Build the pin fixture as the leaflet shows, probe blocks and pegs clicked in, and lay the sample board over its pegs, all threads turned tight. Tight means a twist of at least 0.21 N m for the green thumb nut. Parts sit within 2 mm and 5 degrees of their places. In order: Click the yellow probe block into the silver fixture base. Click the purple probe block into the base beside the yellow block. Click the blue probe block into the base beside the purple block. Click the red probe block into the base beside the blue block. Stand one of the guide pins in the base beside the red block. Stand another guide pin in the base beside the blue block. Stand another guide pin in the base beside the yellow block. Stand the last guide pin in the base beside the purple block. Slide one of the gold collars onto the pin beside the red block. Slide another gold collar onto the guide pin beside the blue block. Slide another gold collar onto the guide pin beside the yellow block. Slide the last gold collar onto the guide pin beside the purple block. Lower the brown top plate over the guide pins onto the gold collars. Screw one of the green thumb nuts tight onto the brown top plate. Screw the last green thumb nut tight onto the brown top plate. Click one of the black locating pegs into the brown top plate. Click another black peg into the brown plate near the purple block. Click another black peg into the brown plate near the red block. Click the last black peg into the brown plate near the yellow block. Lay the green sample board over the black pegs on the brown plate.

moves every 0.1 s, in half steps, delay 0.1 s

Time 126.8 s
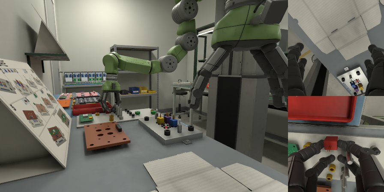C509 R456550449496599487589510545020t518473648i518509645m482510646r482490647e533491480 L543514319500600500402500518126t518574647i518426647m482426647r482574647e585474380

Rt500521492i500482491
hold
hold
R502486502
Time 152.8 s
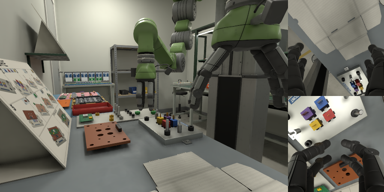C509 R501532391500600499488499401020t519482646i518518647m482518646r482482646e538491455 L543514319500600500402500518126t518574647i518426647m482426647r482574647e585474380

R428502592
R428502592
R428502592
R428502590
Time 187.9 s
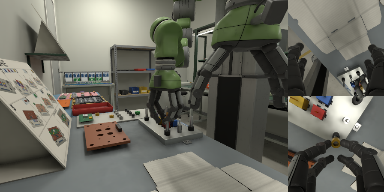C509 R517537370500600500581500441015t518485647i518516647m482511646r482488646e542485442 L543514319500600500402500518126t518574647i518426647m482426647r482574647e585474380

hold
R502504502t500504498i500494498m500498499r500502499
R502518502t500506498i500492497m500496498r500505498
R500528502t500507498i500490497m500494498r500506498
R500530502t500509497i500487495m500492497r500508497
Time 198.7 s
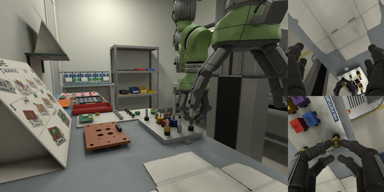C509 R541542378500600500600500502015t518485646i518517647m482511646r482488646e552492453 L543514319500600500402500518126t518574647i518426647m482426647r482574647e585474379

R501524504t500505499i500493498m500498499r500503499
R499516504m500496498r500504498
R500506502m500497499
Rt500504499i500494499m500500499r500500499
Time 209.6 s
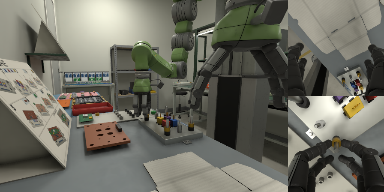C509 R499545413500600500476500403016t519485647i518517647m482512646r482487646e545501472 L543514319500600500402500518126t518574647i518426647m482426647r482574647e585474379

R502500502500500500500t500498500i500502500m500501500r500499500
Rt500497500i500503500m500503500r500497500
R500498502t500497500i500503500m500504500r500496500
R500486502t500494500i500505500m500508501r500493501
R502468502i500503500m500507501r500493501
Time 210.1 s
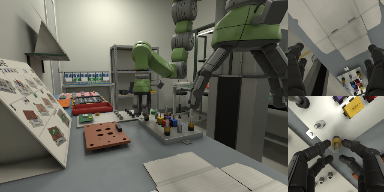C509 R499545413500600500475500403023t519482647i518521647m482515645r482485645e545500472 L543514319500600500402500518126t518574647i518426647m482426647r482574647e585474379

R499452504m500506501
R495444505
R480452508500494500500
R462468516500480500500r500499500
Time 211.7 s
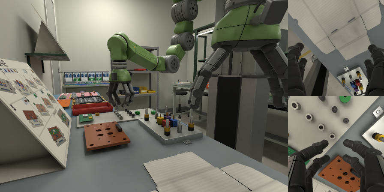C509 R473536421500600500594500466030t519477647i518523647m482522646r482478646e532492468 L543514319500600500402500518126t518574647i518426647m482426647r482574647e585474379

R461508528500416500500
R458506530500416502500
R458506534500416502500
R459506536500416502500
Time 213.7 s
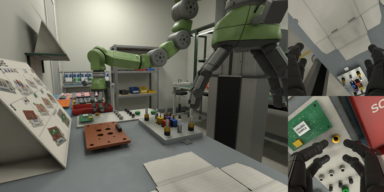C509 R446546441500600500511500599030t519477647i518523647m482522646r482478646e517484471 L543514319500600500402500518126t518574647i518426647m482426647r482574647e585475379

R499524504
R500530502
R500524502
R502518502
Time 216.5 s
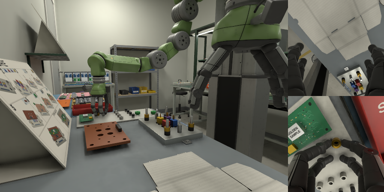C509 R445552441500600500511500599016t519485646i518517647m482513645r482489645e517486471 L543514319500600500402500518126t518574647i518426647m482426647r482574647e585475379

R530462494t500516493i500477489m500488494r500513494
R556460488t500513495i500480492m500492497r500508497
R582466482t500514494i500480491m500491496r500508496
R599470477t500513495i500481492m500492497
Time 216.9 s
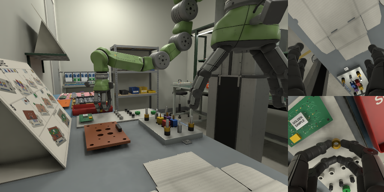C509 R451546440499600500511500599014t519486646i518516646m482507642r482496642e522488472 L542514319500600500402500518126t518574647i518426647m482426647r482574647e585475379

R608474475t500512495i500482493m500494497r500506497
R610476474i500484494m500495498r500505498
R609478473t500511495i500485494m500496498r500504498
R608478475t500510496m500496499r500503499
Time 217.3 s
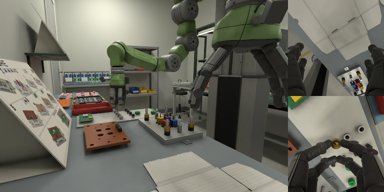C509 R472540435499600500511500599014t519486646i518516646m482508643r482496642e538491475 L543514319500600500402500518126t518574647i518426647m482426647r482574647e585475379

R608478475t500509496i500486495m500497499
R610478476r500503499
R610478476
R610478476
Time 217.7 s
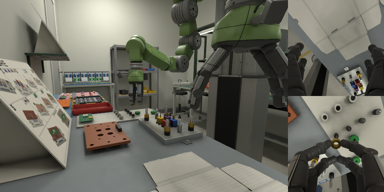C509 R494536430499600500511500599014t519485646i518516646m482508643r482495643e550491481 L543514319500600500402500518126t518574647i518426647m482426647r482574647e585475379

R608478475
R608480475
R599488477
R586500480
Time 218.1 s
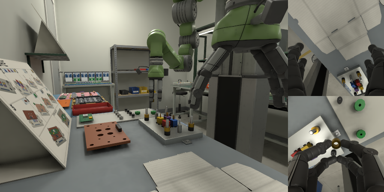C509 R516531424499600500511500599014t519485646i518516646m482508643r482495643e557491486 L543514319500600500402500518126t518574647i518426647m482426647r482574647e585475379

R560512487
R534524493
R513522499t500508497i500488495m500499499r500501499
R504512501t500505498i500492497m500503501r500497501
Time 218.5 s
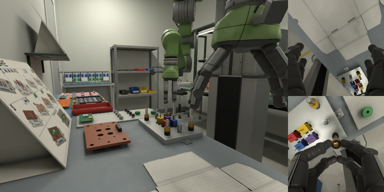C509 R529533421499600500511500599014t519485646i518516646m482508643r482495643e558492489 L543514319500600500402500518126t518574647i518426647m482426647r482574647e585475379

Rt500504499i500494498m500504502r500496502
Ri500493497m500503501r500497501
Rt500506498i500491497m500499500r500500499
Rm500499499r500501499
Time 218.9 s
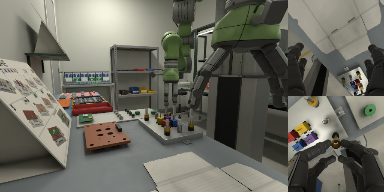C509 R529535421500600500511500599016t519484647i518516646m482511644r482492644e558493489 L543514319500600500402500518126t518574647i518426647m482426647r482574647e585475379

Ri500492498
hold
hold
hold
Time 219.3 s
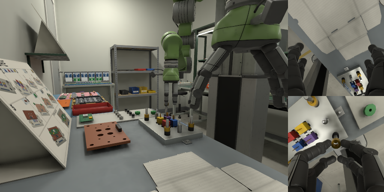C509 R529535421500600500511500599016t519485647i518516646m482510643r482493643e558493489 L543514319500600500402500518126t518574647i518426647m482426647r482574647e585475379

R502502500
R502508500
R502514500
R500510502
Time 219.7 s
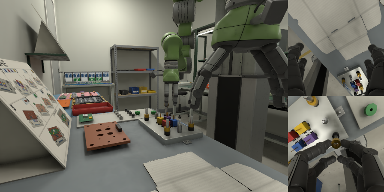C509 R529537421500600500511500599016t519485647i518516647m482510643r482493643e558494489 L543514319500600500402500518126t518574647i518426647m482426647r482574647e585475379

R500504502
R502500502
hold
R502500502
R502512502
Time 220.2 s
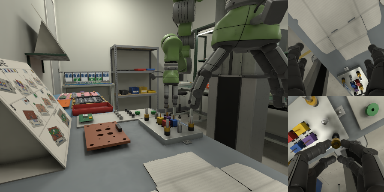C509 R529537421500600500511500599016t519485647i518516647m482510643r482493643e558494490 L543514319500600500402500518126t518574647i518426647m482426647r482574647e585475379

R502524502
R502530502
R502530502
R500524500
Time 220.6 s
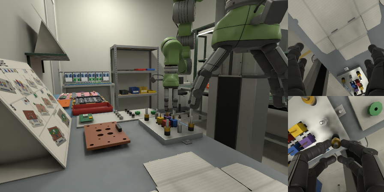C509 R529542421500600500511500599016t519485647i518516647m482510643r482493643e559495490 L543514319500600500402500518126t518574647i518426647m482426647r482574647e585475379

R502516502
R502508502
hold
hold
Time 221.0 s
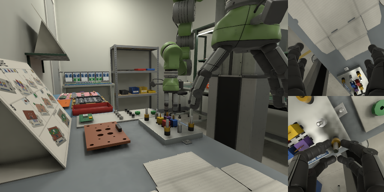C509 R529546421500600500511500599015t519485647i518516647m482510643r482493643e559497491 L543514319500600500402500518126t518574647i518426647m482426647r482574647e585475379

Rt500504499i500494498
R502498502500502500500t500502499i500498499
Rt500499500i500501500r500499500
R502500502500500500500t500499500i500501500m500502500r500498500
Rt500498500i500502500m500503500r500497500
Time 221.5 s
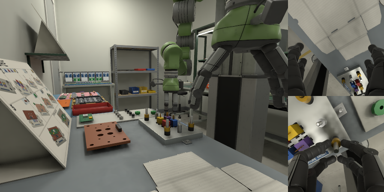C509 R529545421500600500512500599017t519484647i518517647m482510643r482493643e559497491 L543514319500600500402500518126t518574647i518426647m482426647r482574647e585475379

R500496500t500498500i500502500m500504500r500497500
R500480500t500496500i500504500r500496501
R502462502i500502500m500504502r500493502
R502456502m500505503r500492503
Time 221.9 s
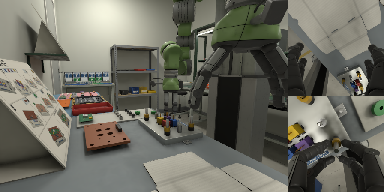C509 R529544421500600500511500599023t519481647i518520647m482514643r482489643e559496490 L543514319500600500402500518126t518574647i518426647m482426647r482574647e585475379

R502462502m500505502r500493502
R502476500m500504501r500495501
Rr500497501
Rm500502501
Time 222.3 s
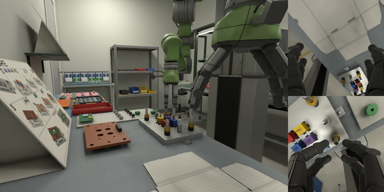C509 R529537421500600500511500599026t519479647i518521647m482519646r482481646e558494489 L543514319500600500402500518126t518574647i518426647m482426647r482574647e585475379

hold
R498498502t500498500i500503500m500503500r500497500
R489486493t500492500i500508500m500508500r500492500
R477474485500502500500t500487500i500513500m500513500r500486500
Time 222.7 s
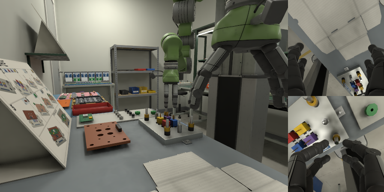C509 R529536421500600500511500599028t519478647i518522647m482522647r482478647e558494489 L543514319500600500402500518126t518574647i518426647m482426647r482574647e585475379

R464474476500512500500t500484500i500517500m500517500r500483500
R455486471500522500500t500483500i500518500m500518500r500482500
R444494465500532500500t500482500i500519500m500519500r500482500
R437500459500538502500t500482500i500518500m500519500r500481500
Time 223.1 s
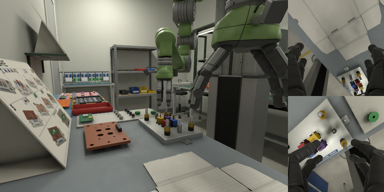C509 R521532415500600500522500598067t519458647i518541647m482541647r482459647e555492482 L543514319500600500402500518126t518574647i518426647m482426647r482574647e585475379

R427502451498542502500t500483500i500518500m500519500r500481500
R420504447498542502500t500484499i500518499m500518499r500482499
R414504444500542502500t500483499i500518499m500518499r500482499
R414504444500542502500t500489500
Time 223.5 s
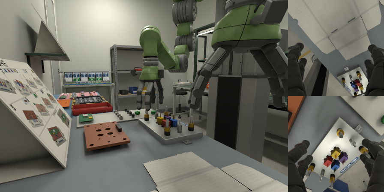C509 R505533405501600500549499587113t519436647i518564647m482564647r482436647e546492469 L543514319500600500402500518126t518574647i518426647m482426647r482574647e585475379

R413502441498542502500t500494500i500507500
R412504443498540502500t500498500
R414504444498540502500
R418504445498542502500
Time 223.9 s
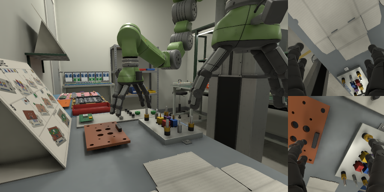C509 R487535392501600501572498569126t519426647i518575647m482574646r482426646e533487454 L543514319500600500402500518126t518574647i518426647m482426647r482574647e585475379

R430504454497542503500
R443506463497540503500
R448516466497530503500
R450526466498520502500
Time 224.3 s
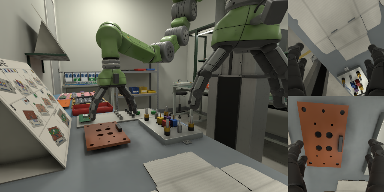C509 R473536383501600501589499546126t519426646i518574647m482574646r482426646e522479443 L543514319500600500402500518126t518574647i518426647m482426647r482574647e585475379

R464536476498510502500
R480538487
R495526497
hold
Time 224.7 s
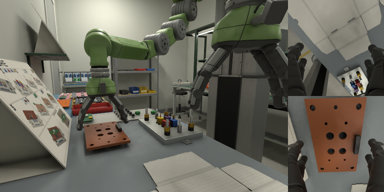C509 R466543378501600501592499540126t519426646i518574647m482574646r482426646e515472437 L543514319500600500402500518126t518574647i518426647m482426647r482574647e585475379

hold
hold
hold
hold
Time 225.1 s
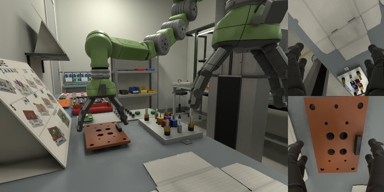C509 R466544378500600500592500540126t519426646i518574647m482574646r482426646e515472437 L543514319500600500402500518126t518574647i518426647m482426647r482574647e585475379

hold
R503508507
R504518509
R504526509
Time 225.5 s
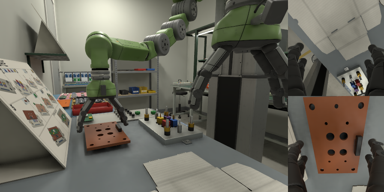C509 R466546378500600500592500540126t519426646i518574647m482574646r482426646e515473437 L543514319500600500402500518126t518574647i518426647m482426647r482574647e585475379

R503526505
R502526502
R500522502
R502514502
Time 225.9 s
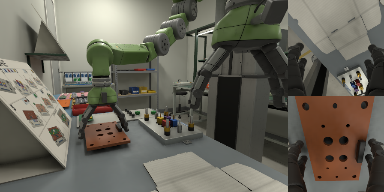C509 R466551379500600500592500540126t519426646i518574647m482574646r482426646e515472437 L543514319500600500402500518126t518574647i518426647m482426647r482574647e585475379

hold
hold
hold
hold
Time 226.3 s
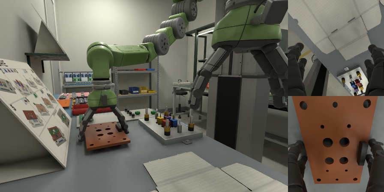C509 R466552378500600500592500540126t519426646i518574647m482574646r482426646e515472436 L543514319500600500402500518126t518574647i518426647m482426647r482574647e585475379

R501496504
hold
R503496505
hold
hold
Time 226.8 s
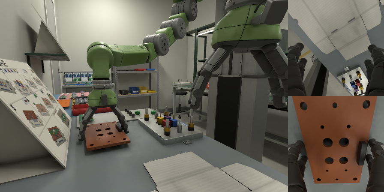C509 R466552379500600500592500540126t519426646i518574647m482574646r482426646e515472437 L543514319500600500402500518126t518574647i518426647m482426647r482574647e585475379

R502498502
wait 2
Rt500506500i500495500m500494500r500506500
hold
Rt500505500m500495500r500505500
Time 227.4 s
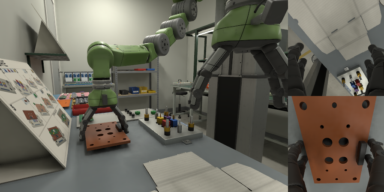C509 R466552379500600500592500540126t519429647i518571647m482570647r482430647e515472437 L543514319500600500402500518126t518574647i518426647m482426647r482574647e585475379

Rt499500500i500496499m500499500r500499500
Rt500498500
Rt500506502i500491503m500489503r500512503
Rt500524504i500467505m500464504r500537504
Rt500540502i500443499m500442497r500560497
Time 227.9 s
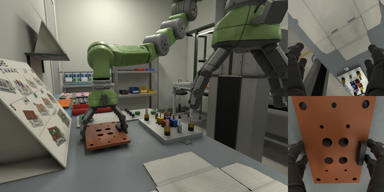C509 R466552379500600500592500540122t518430647i518568646m482568647r482431647e515472437 L543514319500600500402500518126t518574647i518426647m482426647r482574647e585475379

R502488502t500545500i500435494m500434492r500567493
R505474503i500435494r500566493
R521458509t500543500
R545452518i500436494m500435493r500564493
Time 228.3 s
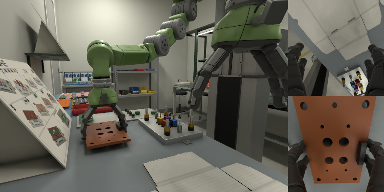C509 R466550379500600500592500540117t518433647i518566647m482566647r482434647e516473437 L542514319500600500402500518126t518574647i518426647m482426647r482574647e585475379

R570450526t500541501i500439496m500438494r500562495
R591454533t500538502i500444498m500442497r500558497
R603458535t500535502i500447499m500445498r500554498
R609464537t500533502i500450500m500448499r500551499
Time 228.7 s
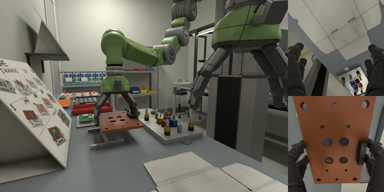C509 R479540383499600499592501540117t519433647i518566647m482566647r482434647e526483445 L543514319500600500402500518126t518574647i518426647m482426647r482574647e585475379

R607464536t500532502i500452500m500450499r500550499
R609466537t500531503i500453501m500451500r500549500
R607466536i500454501r500548500
R607472536
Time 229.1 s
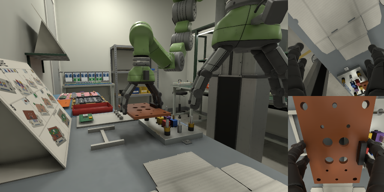C509 R501533390499600499592501540117t519433647i518567647m482566647r482433647e539490456 L543514319500600500402500518126t518574647i518426647m482426647r482574647e585475379

R595488534t500532503i500451500m500449499r500550500
R574512525t500534502i500448499m500446498r500553499
R547530517t500536502i500446499m500444497r500555498
R521534509502500498500
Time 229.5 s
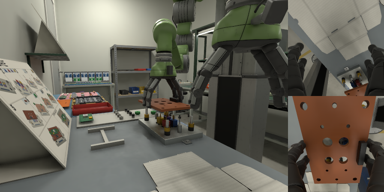C509 R520531397499600499592501540117t518433647i518566647m482566647r482433647e548493465 L543514319500600500402500518126t518574647i518426647m482426647r482574647e585475379

R505524503
R502510502
hold
hold
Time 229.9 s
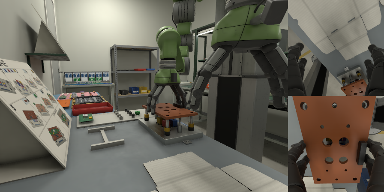C509 R522536397500600500592500540117t518433647i518566647m482566647r482433647e549495466 L542514319500600500402500518126t518574647i518426647m482426647r482574647e585475379

R502498502
hold
hold
hold
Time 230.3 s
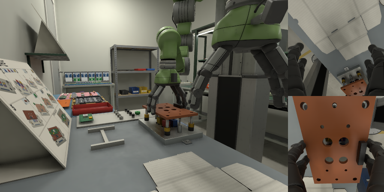C509 R522536397500600500592500540117t518433647i518566647m482566647r482433647e549495466 L543514319500600500402500518126t518574647i518426647m482426647r482574647e585475379

hold
R500500502
R500506502
R502512502
hold
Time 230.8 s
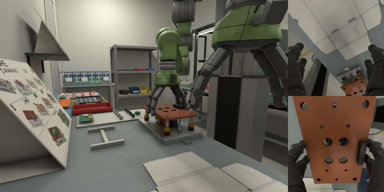C509 R522538397500600500592500540117t518433647i518566647m482566647r482433647e549496467 L543514319500600500402500518126t518574647i518426647m482426647r482574647e585475379

hold
hold
R502512502r500556498
R500524502
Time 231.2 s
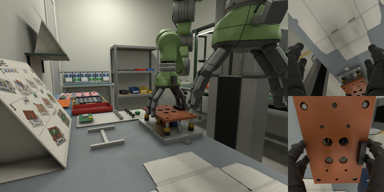C509 R522539397500600500592500540117t518433647i518566647m482566647r482433647e549496467 L543514319500600500402500518126t518574647i518426647m482426647r482574647e585475379

R500526502
R502516502
R502508502
hold
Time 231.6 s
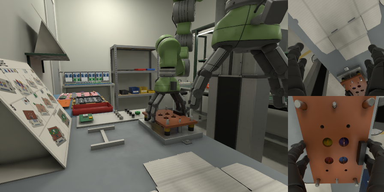C509 R522544397500600500592500540117t518433647i518566647m482566647r482433647e550497467 L543514319500600500402500518126t518574647i518426647m482426647r482574647e585475379

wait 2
Rt500518503i500473503m500471503r500529503
R502498502500502500500t500499500i500500501m500500501r500500501
Ri500501500m500501500r500499500
R502498502500500500500t500499500i500501500m500501500r500499500
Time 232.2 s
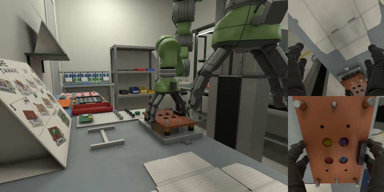C509 R522544397500600500592500539121t518431647i518568647m482568647r482432647e550497467 L543514319500600500402500518126t518574647i518426647m482426647r482574647e585475379

Rt500499500i500501500m500501500r500499500
R502496502t500498500i500502500m500502500r500498500
R502480502t500495500i500504500m500505500r500496500
R501466504t500496500m500504500
R502458502
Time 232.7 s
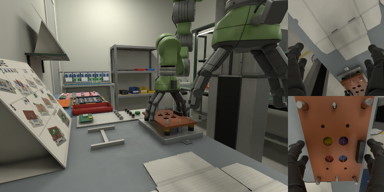C509 R522541397500600500592500539126t519426647i518573647m482573646r482427646e550497467 L543514319500600500402500518126t518574647i518426647m482426647r482574647e585475379

R502464502
R500476502
R502492502
R502498502500502500500
